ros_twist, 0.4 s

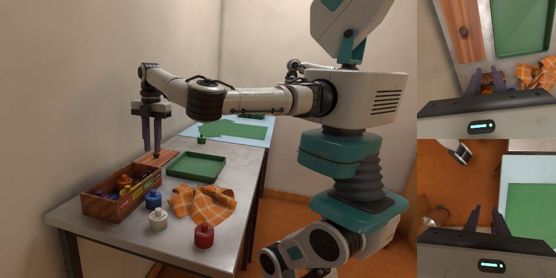R 476 -226 158, 0 0 -100, 84 54 0, 35. L 378 586 107, 0 1 -100, -76 -65 0, 29. Base. Camera -367 820 396, 80 -51 -31, -52 -85 4

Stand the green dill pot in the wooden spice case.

right_twist: {linear: {x: 0.000, y: 0.000, z: 0.000}, angular: {x: 0.00, y: 0.00, z: 0.00}}
right_gripper: {position: 0.035}
left_twist: {linear: {x: 0.139, y: -0.197, z: -0.002}, angular: {x: -0.02, y: 0.00, z: 0.00}}
left_gripper: {position: 0.033}
cmd_vel: {linear: {x: 0.000, y: 0.000}, angular: {z: 0.000}}
